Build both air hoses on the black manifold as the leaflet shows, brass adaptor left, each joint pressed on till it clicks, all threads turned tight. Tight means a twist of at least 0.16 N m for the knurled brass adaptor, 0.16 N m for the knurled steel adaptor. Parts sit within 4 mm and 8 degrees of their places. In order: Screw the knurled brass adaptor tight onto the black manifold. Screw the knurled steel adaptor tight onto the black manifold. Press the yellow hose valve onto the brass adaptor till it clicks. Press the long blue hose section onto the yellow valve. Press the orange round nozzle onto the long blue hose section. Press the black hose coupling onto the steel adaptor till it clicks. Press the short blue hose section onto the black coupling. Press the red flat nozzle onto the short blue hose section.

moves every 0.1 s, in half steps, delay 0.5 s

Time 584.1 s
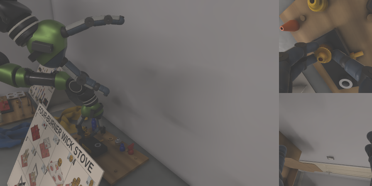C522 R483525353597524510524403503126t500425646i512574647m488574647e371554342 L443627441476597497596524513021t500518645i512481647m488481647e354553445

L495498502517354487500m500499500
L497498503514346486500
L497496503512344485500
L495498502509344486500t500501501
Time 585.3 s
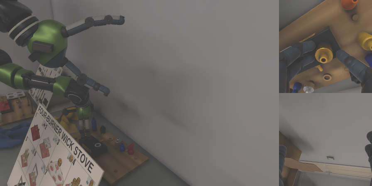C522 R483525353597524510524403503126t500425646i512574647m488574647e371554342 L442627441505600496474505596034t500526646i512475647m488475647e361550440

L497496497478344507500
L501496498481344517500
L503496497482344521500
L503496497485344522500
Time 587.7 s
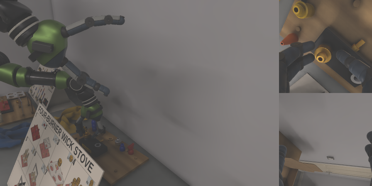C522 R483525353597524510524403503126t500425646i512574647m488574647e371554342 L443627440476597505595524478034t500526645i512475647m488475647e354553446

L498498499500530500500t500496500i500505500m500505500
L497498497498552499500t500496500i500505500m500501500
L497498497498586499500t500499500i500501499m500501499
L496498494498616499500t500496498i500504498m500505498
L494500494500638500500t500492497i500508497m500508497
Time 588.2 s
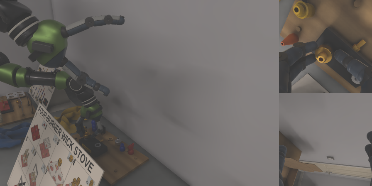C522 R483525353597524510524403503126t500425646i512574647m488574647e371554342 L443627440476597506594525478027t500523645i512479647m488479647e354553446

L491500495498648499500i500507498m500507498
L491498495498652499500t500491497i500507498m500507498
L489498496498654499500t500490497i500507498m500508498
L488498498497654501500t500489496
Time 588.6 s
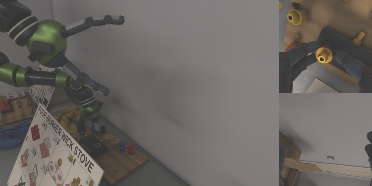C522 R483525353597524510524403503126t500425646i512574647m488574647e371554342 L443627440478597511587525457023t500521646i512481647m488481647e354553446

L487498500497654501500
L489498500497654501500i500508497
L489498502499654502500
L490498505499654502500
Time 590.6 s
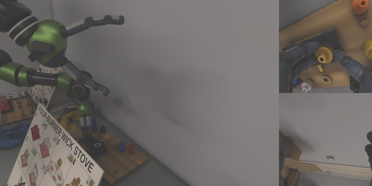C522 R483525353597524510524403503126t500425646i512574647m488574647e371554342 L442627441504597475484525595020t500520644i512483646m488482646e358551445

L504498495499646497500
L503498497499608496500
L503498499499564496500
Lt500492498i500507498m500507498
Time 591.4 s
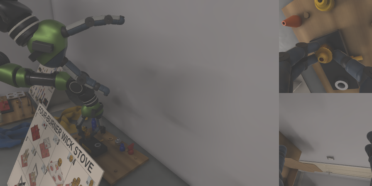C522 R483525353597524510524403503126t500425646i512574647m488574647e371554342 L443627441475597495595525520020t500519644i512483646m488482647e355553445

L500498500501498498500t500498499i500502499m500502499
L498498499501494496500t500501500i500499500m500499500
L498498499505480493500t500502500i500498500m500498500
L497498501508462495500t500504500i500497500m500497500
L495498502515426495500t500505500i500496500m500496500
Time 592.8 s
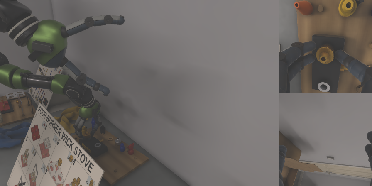C522 R483525353597524510524403503126t500425646i512574647m488574647e371554342 L442627441482598496566515574032t500524645i512476647m488475647e356552442

L491496501516344497500
L491494501514344497500
L491494501513344498500
L492496499511344500500
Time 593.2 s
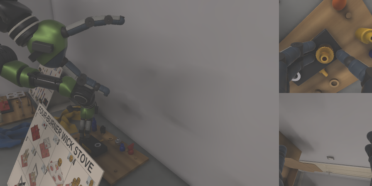C522 R483525353597524510524403503126t500425646i512574647m488574647e371554342 L442627441489599496492503600034t500526646i512475647m488475647e368546439

L494496498508342501500
L494496498508342501500
L497496497508342503500
L497498497509344505500
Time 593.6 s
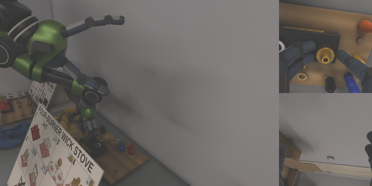C522 R483525353597524510524403503126t500425646i512574647m488574647e371554342 L442628441495600498421497561034t500526646i512475647m488475647e379538440

L499498497510344508500
L499498497512344509500
L501498498512342507500
L501498496515344505500
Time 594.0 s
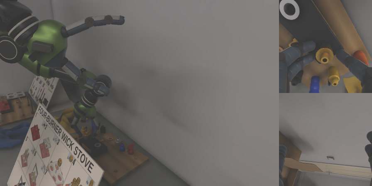C522 R483525353597524510524403503126t500425646i512574647m488574647e371554342 L442627441496600501401497484034t500526646i512475647m488475647e382536445

L501498498518344504500
L501498498520344503500
L503498499523344502500
L503498499525344501500
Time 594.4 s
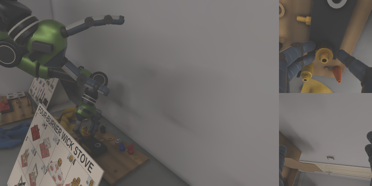C522 R483525353597524510524403503126t500425646i512574647m488574647e371554342 L442627440492600503445498417034t500526646i512475647m488475647e375542450

L504498499528348499500
L504498499528356499500
L504498499522392497500
L504496499514434497500
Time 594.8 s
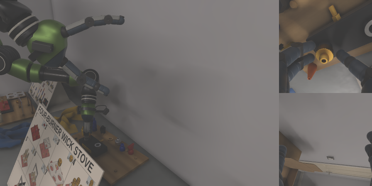C522 R483525353597524510524403503126t500425646i512574647m488574647e371554342 L442627440485599504523507403034t500526646i512475647m488475647e362549450

L503498499508470496500
hold
hold
hold
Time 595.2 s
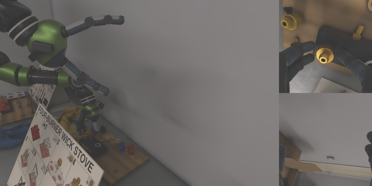C522 R483525353597524510524403503126t500425646i512574647m488574647e371554342 L442627441479598504585520452034t500526646i512475647m488475647e353553447

hold
L496498501500502500500t500496500i500504500m500504500
L496498501500504500500t500495500i500505500m500506500
L496498501500508500500t500495500i500505500
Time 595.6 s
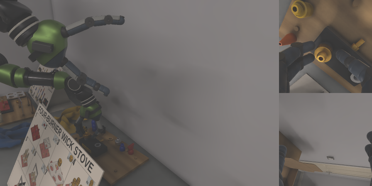C522 R483525353597524510524403503126t500425646i512574647m488574647e371554342 L443627440479598504595521478034t500526646i512475647m488475647e352554446

L497498501500514500500t500495500i500506500m500506500
L498498499500530500500t500495500i500506500m500506500
L498498499500552500500t500499500i500501500m500503500
L495498496500584500500t500488496i500509497m500509497
L495498496500614500500t500478490i500517493m500517493
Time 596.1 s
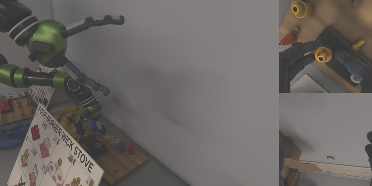C522 R483525353597524510524403503126t500425646i512574647m488574647e371554342 L443627440480598504595521478029t500523646i512478647m488478647e352554446

L493498495500636500500t500477489i500517493m500517493
L493498495498648499500t500475488i500518492m500518492
L491498497498652499500t500473486i500520491m500521491
L491496497497654501500t500471484i500523489m500523489
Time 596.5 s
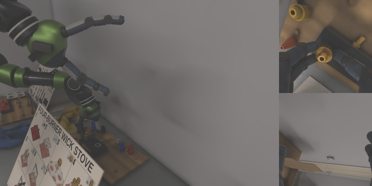C522 R483525353597524510524403503126t500425646i512574647m488574647e371554342 L443627440480598507592521466022t500520646i512481648m488482648e352554446

L490496498497654501500
L489496500497654501500t500472485
L490496503499652502500
L490496503499652502500
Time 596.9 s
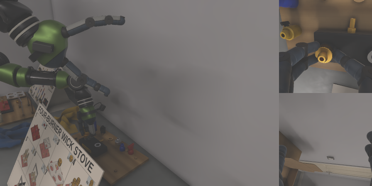C522 R483525353597524510524403503126t500425646i512574647m488574647e371554342 L442627440488598519554522419018t500518645i512483646m488483647e354553447

L490496505499652502500
L492496505499652502500
L494496506499652502500
L494496506501652503500
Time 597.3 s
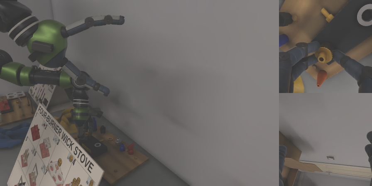C522 R483525353597524510524403503126t500425646i512574647m488574647e371554342 L442628440505598521478522405018t500518644i512483646m488483646e357552447

L495496509501652503500
L497496508501654503500
L497496508501654503500
L499496508501654503500
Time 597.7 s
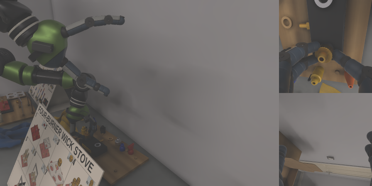C522 R483525353597524510524403503126t500425646i512574647m488574647e371554342 L441628440519598511416522450018t500518644i512483646m488483646e360550446

L500496506502652501500
L502496507502646501500
L501496504502608501500
L499496504502566501500
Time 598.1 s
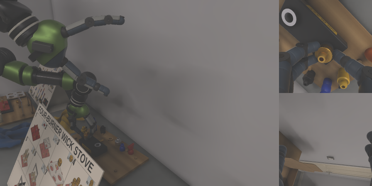C522 R483525353597524510524403503126t500425646i512574647m488574647e371554342 L441628441521598494406522526018t500518644i512483646m488483646e361550445

L497496503
hold
hold
hold
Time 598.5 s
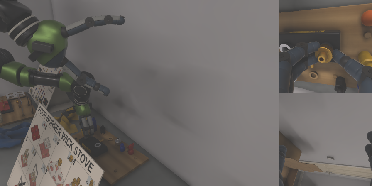C522 R483525353597524510524403503126t500425646i512574647m488574647e371554342 L441628442512598482445522581018t500518644i512483646m488483646e360551444

L497496501500514500500
L497496501500532500500
L499496502500546500500
L499496502500552500500
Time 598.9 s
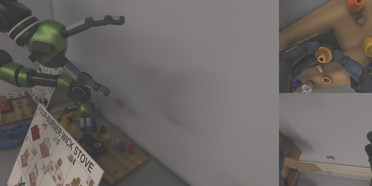C522 R483525353597524510524403503126t500425646i512574647m488574647e371554342 L442628442504598480479520596018t500518644i512483646m488483646e359551444

L499496502500554500500
L499496502498556499500
L499496502498556499500
L499496502498556499500
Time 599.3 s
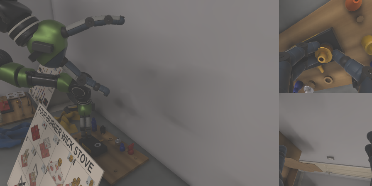C522 R483525353597524510524403503126t500425646i512574647m488574647e371554342 L442628442503598480485520597018t500518644i512483646m488483646e358551444

L500496500501556498500
L500496500501556498500
L500496500500556500500
L500496500498556499500
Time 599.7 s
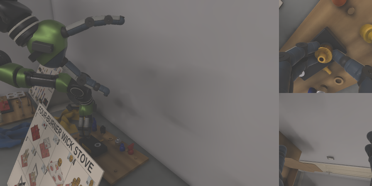C522 R483525353597524510524403503126t500425646i512574647m488574647e371554342 L442628442497598480509520597018t500518644i512483646m488483646e357552444

L500496500498558499500
L500496500498556499500
L498496499498546499500
L498496499498536499500
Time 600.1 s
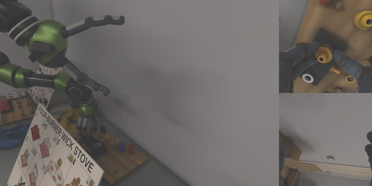C522 R483525353597524510524403503126t500425646i512574647m488574647e371554342 L442628442491598482541520589018t500518644i512483646m488483646e355553444

L497498501500498500500
hold
L497498501500486500500t500474486i500524489m500523489
hold
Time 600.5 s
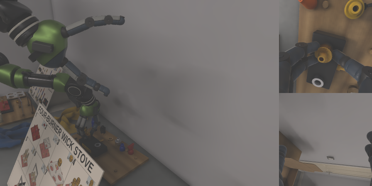C522 R483525353597524510524403503126t500425646i512574647m488574647e371554342 L443628442486598485565521573018t500517644i512482646m488483646e354553444

hold
Lt500476488i500522490m500521490
Lt500489496i500510497m500510497
Lt500501500i500500501m500500501
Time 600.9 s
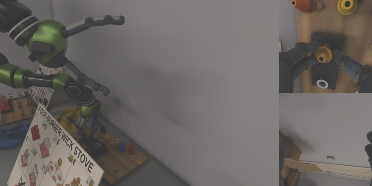C522 R483525353597524510524403503126t500425646i512574647m488574647e371554342 L443628442484598487571520567018t500517644i512482646m488483646e354553445

Lt500502500i500499500m500499500
L496498501t500503500i500498500m500498500
Lt500503500i500497499m500497499
Lt500507500i500493499m500493499
Lt500506501m500492500
Lt500505501m500494500
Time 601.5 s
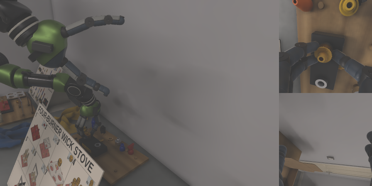C522 R483525353597524510524403503126t500425646i512574647m488574647e371554342 L443628442485598487570520569020t500518644i512481647m488482647e354553444

Lt500503501i500498500m500498500
hold
hold
hold
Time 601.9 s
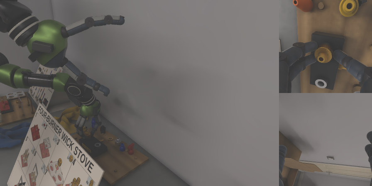C522 R483525353597524510524403503126t500425646i512574647m488574647e371554342 L443628442485598486570520569026t500521644i512478647m488479647e354553445

hold
L498496499
L504474499501502498500
L511446500501508496500
L544432495503526486500
L584436490506548477500
L623458485510568467500
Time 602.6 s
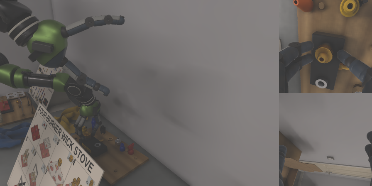C522 R483525353597524510524403503126t500425646i512574647m488574647e371554342 L442628442485598486569521569038t500528645i512473646m488473646e354553445

L645482482515580465500
L638508482517578466500
L621526484515568469500
L583528490513550477500
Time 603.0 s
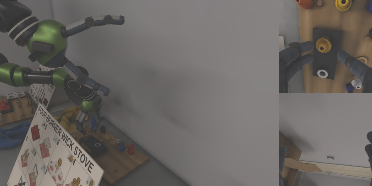C522 R483525353597524510524403503126t500425646i512574647m488574647e371554342 L446621441487598488575518564038t500528645i512473646m488473646e354553444

L546520496
hold
hold
hold
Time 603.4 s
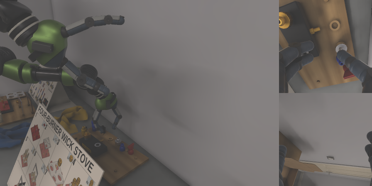C522 R483525353597524510524403503126t500425646i512574647m488574647e371554342 L464618439499600496594502535038t500528645i512473646m488473646e363549443

hold
hold
hold
L500518500
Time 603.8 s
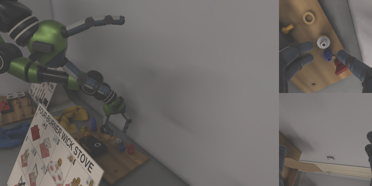C522 R483525353597524510524403503126t500425646i512574647m488574647e371554342 L475622438508600501599492514038t500528645i512473646m488473646e370545443

L500538500500502500500
L500552500
L497554501
L497546501
L497538501
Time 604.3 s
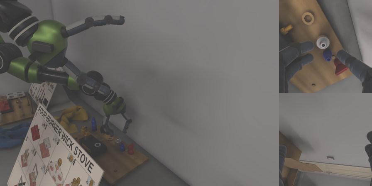C522 R483525353597524510524403503126t500425646i512574647m488574647e371554342 L476622438508600501599492514038t500528645i512473646m488473646e370545443

L498524499
hold
hold
hold
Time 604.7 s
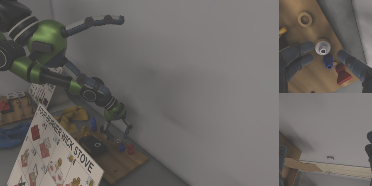C522 R483525353597524510524403503126t500425646i512574647m488574647e371554342 L476629438508600501599492513038t500528645i512473646m488473646e373542443

hold
hold
Lt500495500i500504500m500504500
hold
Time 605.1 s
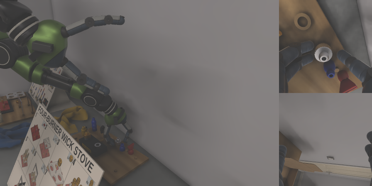C522 R483525353597524510524403503126t500425646i512574647m488574647e371554342 L476634438508600501599492513038t500528645i512473646m488473646e377540442

Lt500495500i500504500m500504500
Lt500495500i500504500m500504500
Lt500495500i500504500m500504500
Lt500495500i500504500m500504500
Lt500495500i500504500m500504500
Lt500499500i500499500m500504500
Lt500497498i500502499m500502499
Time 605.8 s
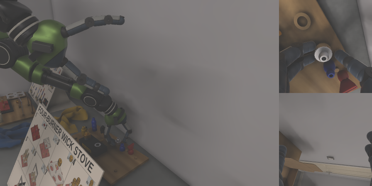C522 R483525353597524510524403503126t500425646i512574647m488574647e371554342 L476634438508600501599492513030t500523645i512476646m488476646e377540442

Lt500492497i500506498m500505498
Lt500488495i500509497m500507497
Lt500492497i500507498m500506498
L496486501499490497500t500492497i500507498m500507498
L492464499498474493500i500508498
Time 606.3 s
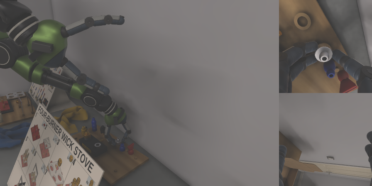C522 R483525353597524510524403503126t500425646i512574647m488574647e371554342 L476634438508600501599492513022t500518646i512479647m488480647e377540442

L486454497493446491500
L482456498489416490500
L480466497485392488500t500491497i500509498m500508498
L479474494481374487500t500490496i500510497m500509497
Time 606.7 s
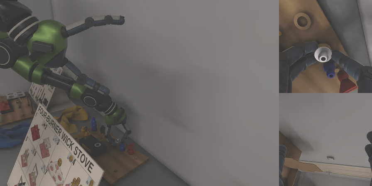C522 R483525353597524510524403503126t500425646i512574647m488574647e371554342 L476634438508600501599492513020t500517645i512479646m488480646e377540442

L479478494479362488500t500489496m500510497
L479480492474356489500
L477482494472354490500
L475486493469354491500
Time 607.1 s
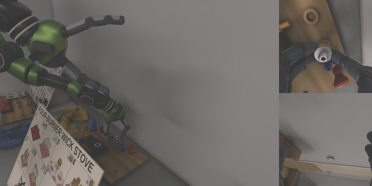C522 R483525353597524510524403503126t500425646i512574647m488574647e371554342 L475629437511599500593490534020t500517645i512479646m488480646e371544441

L473486492467354492500
L471488492464356493500
L470488489463356497500
L472490488461356501500
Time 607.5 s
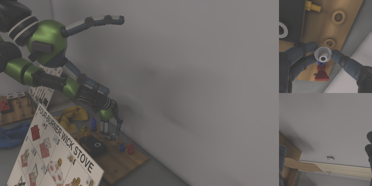C522 R483525353597524510524403503126t500425646i512574647m488574647e371554342 L472626436518598498550493586019t500516644i512480646m488481646e373543437

L472490488458356504500
L475490487457356508500
L475490487456358510500
L476488485459358513500
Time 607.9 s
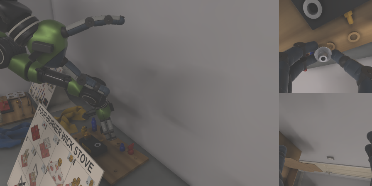C522 R483525353597524510524403503126t500425646i512574647m488574647e371554342 L469624435525597497485507599019t500516644i512480646m488481646e379538436

L476490485460356517500
L478490485463356521500
L479490486465354521500
L480490484467354520500
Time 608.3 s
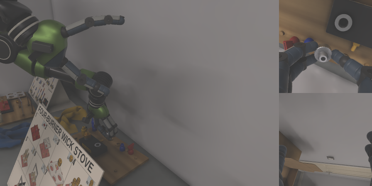C522 R483525353597524510524403503126t500425646i512574647m488574647e371554342 L466623433528596498423524559019t500516644i512480646m488481646e383534438

L482492485470354519500
L482494485472354518500
L481494487476354519500
L481496487481352518500
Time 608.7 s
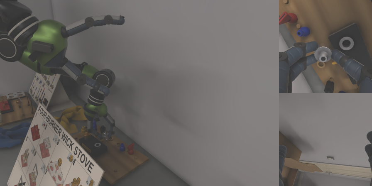C522 R483525353597524510524403503126t500425646i512574647m488574647e371554342 L463622431525597498404524485019t500516644i512480646m488481646e384534443

L481498487482352519500
L483504488488354517500t500490497i500511496
L485508488490368516500
L489506490492408510500
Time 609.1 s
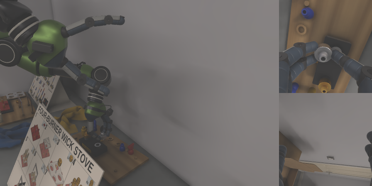C522 R483525353597524510524403503126t500425646i512574647m488574647e371554342 L460621429516599499441508419019t500516644i512480646m488481646e377540446

L494502494494448504500
hold
hold
hold
